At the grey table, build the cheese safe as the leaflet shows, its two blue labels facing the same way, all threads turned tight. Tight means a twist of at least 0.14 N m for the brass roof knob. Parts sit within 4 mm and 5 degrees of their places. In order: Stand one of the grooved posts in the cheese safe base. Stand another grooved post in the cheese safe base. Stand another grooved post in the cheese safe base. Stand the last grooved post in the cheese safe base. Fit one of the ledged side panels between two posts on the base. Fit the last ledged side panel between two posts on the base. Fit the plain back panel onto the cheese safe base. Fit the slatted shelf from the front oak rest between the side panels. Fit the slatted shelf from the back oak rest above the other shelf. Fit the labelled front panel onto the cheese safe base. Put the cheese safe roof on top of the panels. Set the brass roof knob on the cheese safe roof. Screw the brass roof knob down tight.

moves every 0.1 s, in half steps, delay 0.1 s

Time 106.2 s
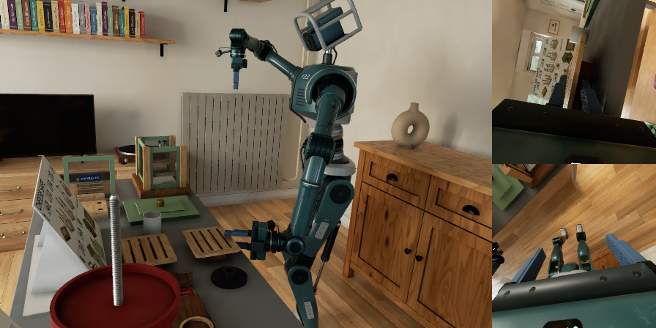C516 R489533689500600501498499600110e519490757 L490634526400500506500600500026e558562536

L500500500
hold
hold
hold
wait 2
L507472504
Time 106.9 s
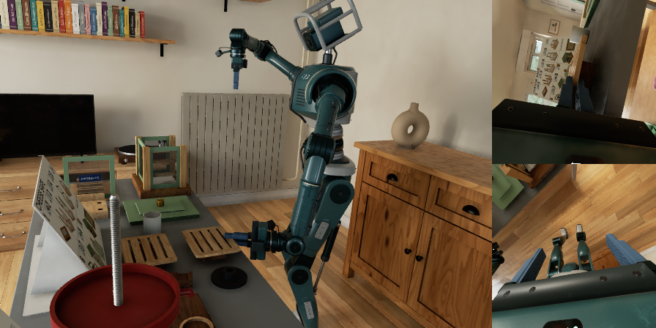C516 R489533689500600501498499600110e519490757 L490634526400499506499600500007e558562536

L512446514
L507432537
L501442568
L495462594
L494482607
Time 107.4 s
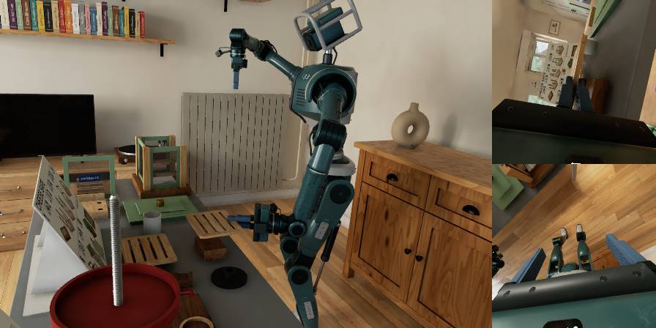C516 R489533689500600501498499600110e519490757 L491621539400500505500600500007e563549529

L493494611e480516509
L493498611
L492496614
L494496613
L495496611
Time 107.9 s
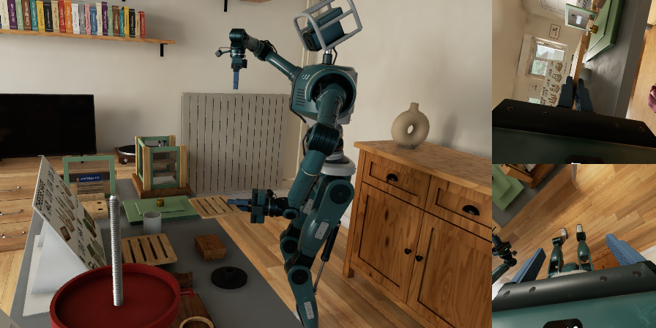C516 R489533689500600501498499600110e519490757 L489620569400500505500600500007e558555532

L495496613e467542531
L494496613
L492496614
L493496611
L495496611500500502500e464552554
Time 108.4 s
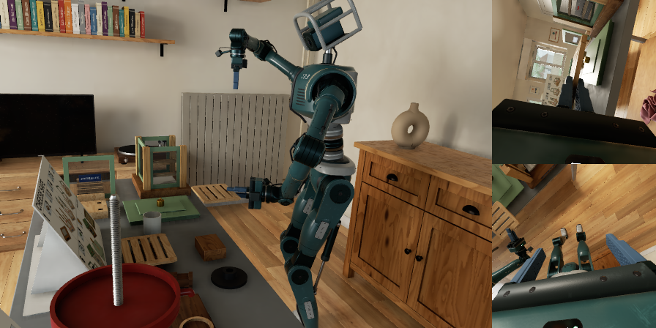C516 R489533689500600501498499600110e519490757 L487619598400500505500600500007e549568542

L495496611e462552563
L492496614e464552569
L489496612e469550572
L483496612e470546578
L474498608e469538582
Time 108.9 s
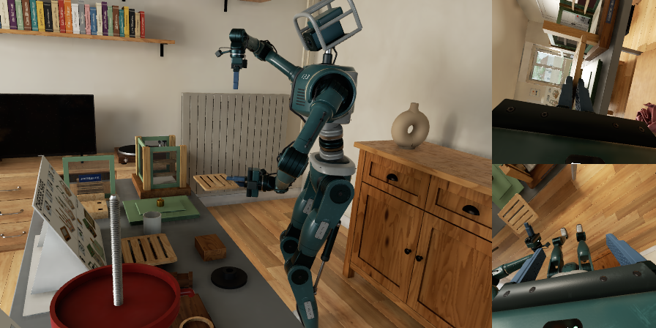C516 R489533689500600501498499600110e519490757 L484619628400500504500600500007e540581561

L467498605e470532586
L461500605e471526588
L456500604e472522592
L454498602e474516593
L454498602e479510596
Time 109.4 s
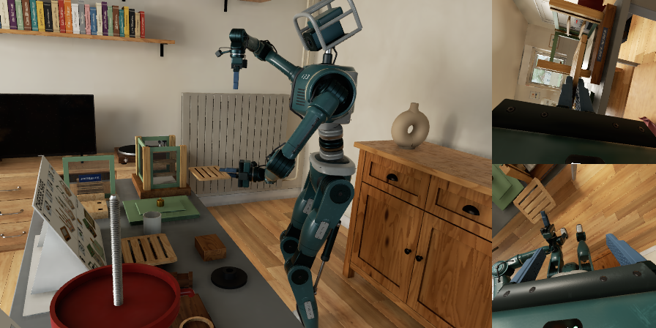C516 R489533689500600501498499600110e519490757 L473619655400500504500600500007e533588585

L456500602e484504599
L457500600e488498600
L460500588e493494595
L467498574e496490582
L482500544
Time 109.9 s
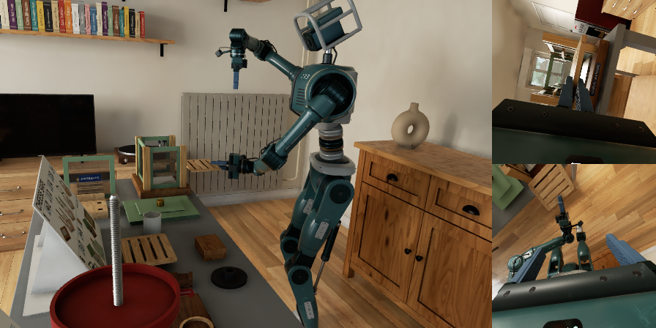C516 R489533689500600501498499600110e519490757 L463619679400500504500600500007e530587610

L494500516
hold
hold
L483500492
L467498486498500500500
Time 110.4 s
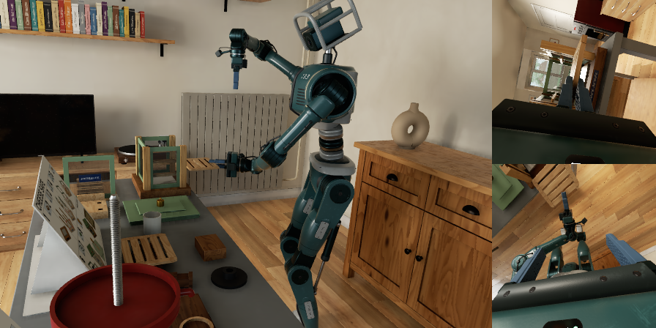C516 R489533689500600501498499600110e519490757 L461619681400500505500600500007e530587612

L458498482
L460500481
L460500481
L458500480
L447500478
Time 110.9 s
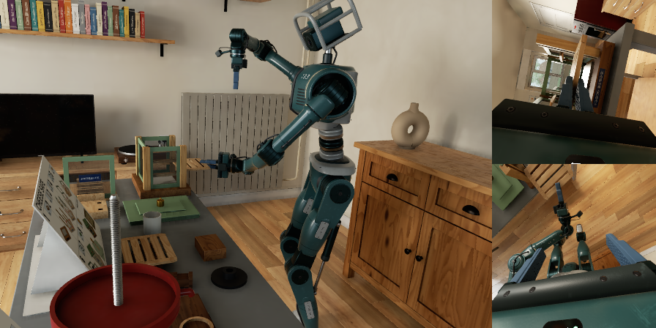C516 R489533689500600501498499600110e519490757 L450619676400500505500600500007e527584611

L435500471
L428498469
L425498465
L426498467
L431500470
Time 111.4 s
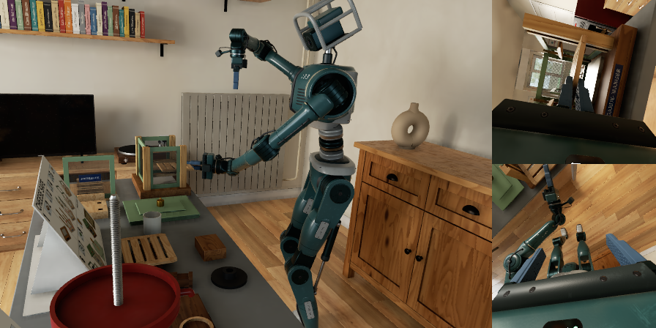C516 R489533689500600501498499600110e519490757 L431619668400500505500600500007e522580613

L445500477
L461500483
L476504487
L486504493
L493502498
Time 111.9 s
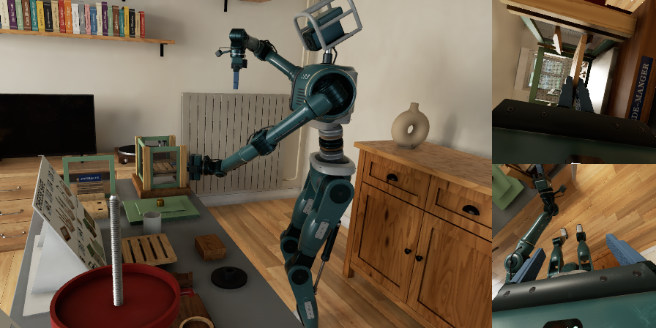C516 R489533689500600501498499600110e519490757 L421620663400500505500600500007e520577618

hold
L500500500
hold
L500500498500500500511
hold
L500500500
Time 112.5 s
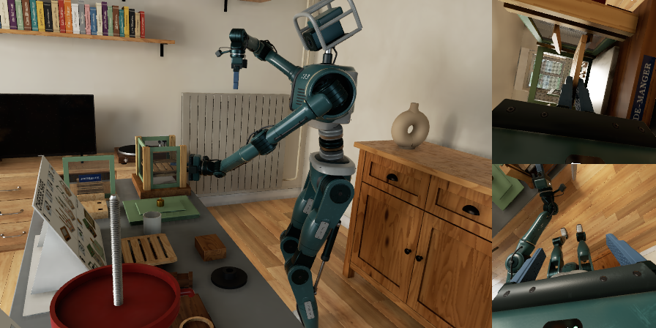C516 R489533689500600501498499600110e519490757 L421620663400500505500600500012e520577618

hold
hold
hold
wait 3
L500502502
hold
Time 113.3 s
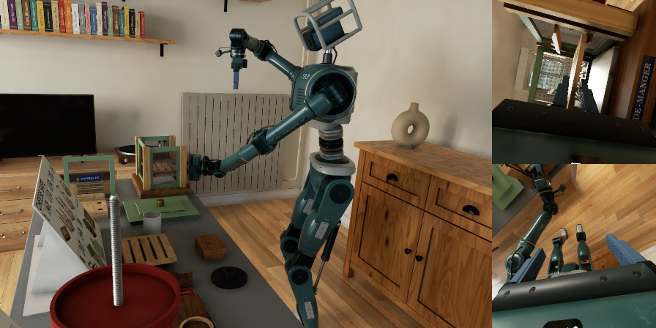C516 R489533689500600501498499600110e519490757 L421620663400500505500600500018e521577619

hold
hold
L528498512500500500507
L555498521500500500540e502514458
L574500514501500498540
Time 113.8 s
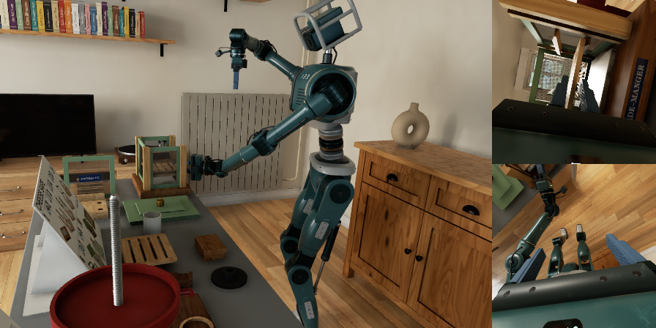C516 R489533689500600501498499600110e519490757 L427620666400500505500600500031e521578615

L577500495501498498540
L567500456501496496540
L554502420502494493540
L547502399502494491532
L546502396504494491500e518494392
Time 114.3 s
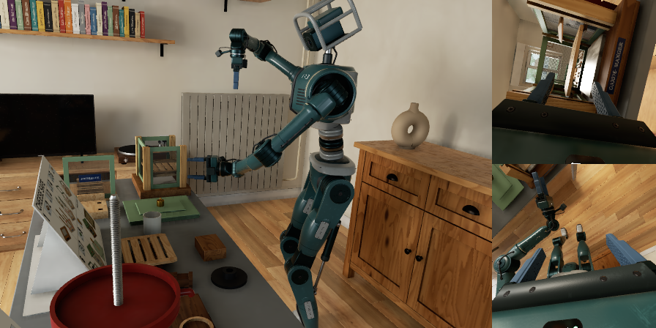C516 R489533689500600501498499600110e519490757 L443620653400506501506600502076e525582591

L543502394504494491500e522488398
L539502395502494493500e525484403
L533504393502494493500
L523502389502494493500
L513502389502494493500
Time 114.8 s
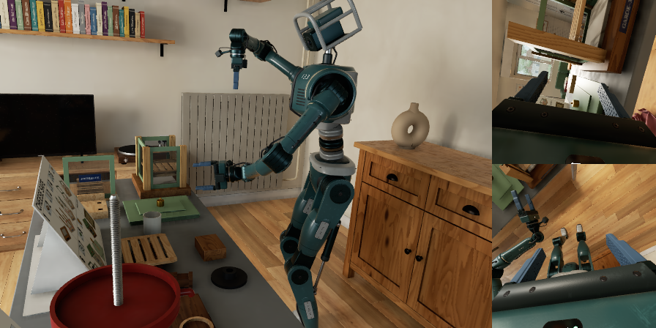C516 R489533689500600501498499600110e519490757 L453620622401514496514599505090e532578566

L509502390501496496500e528462425
L505502389501496496500
L503500390501496496500
L503500390502496493500
L503500390
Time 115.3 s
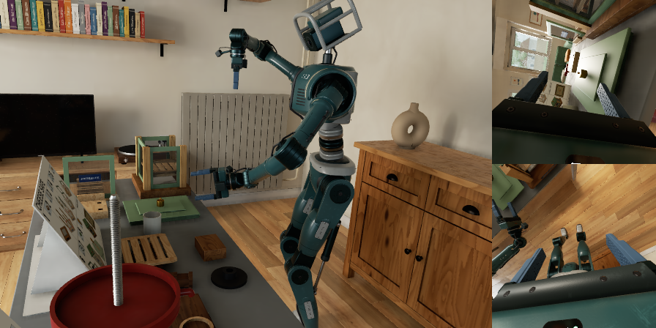C516 R489533689500600501498499600110e519490757 L455620596402519493518598507090e541568547

L503502388501498496500e533454450
L503502388500496494500e530454455
L501500388502496493500e531458461
L503500390503496495500e534460464
L503500388501496496500e530464472
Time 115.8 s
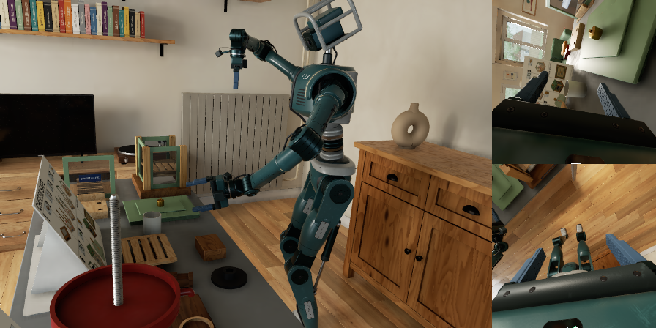C516 R489533689500600501498499600110e519490757 L455620567403523491522597509090e549556536

L503502390501496496500e527468477
L503500390501496496500
L503500390500496494500
L503502390500496494500
L505502387501496496500
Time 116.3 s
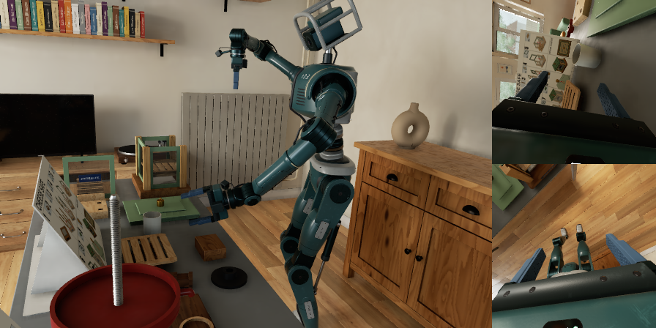C516 R489533689500600501498499600110e519490757 L456620538405528488526596511090e556549531

L505500387503496495500
L503500390503496495500
L502500394501496496500
L502500402501496496500
L501500440
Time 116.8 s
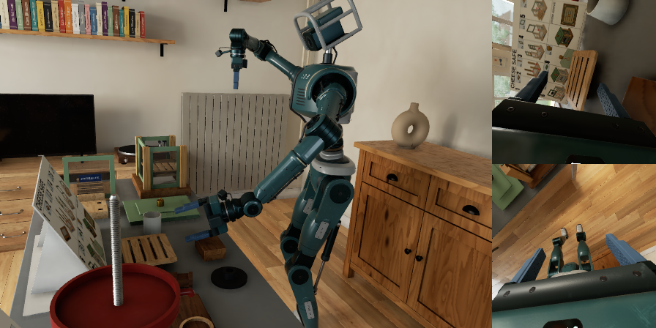C516 R489533689500600501498499600110e519490757 L457620510406531486530595513090e558548530

L501500479
L500500500
hold
L498502500
L483516496e478512512
L466530494500500498500e456528523
